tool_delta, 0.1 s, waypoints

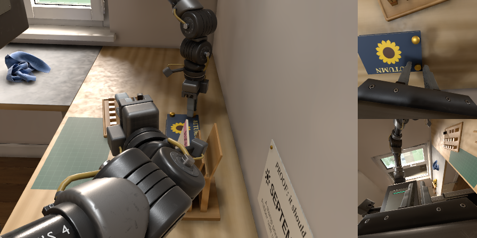R -85 286 483, -39 0 92, 0 100 0, 16. L 65 551 916, 0 100 0, 29 0 96, 30. Base. Camera 602, 2 54 84, 100 -4 0

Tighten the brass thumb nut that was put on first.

R500500500500500500500 L551485498500500500500 B500500500
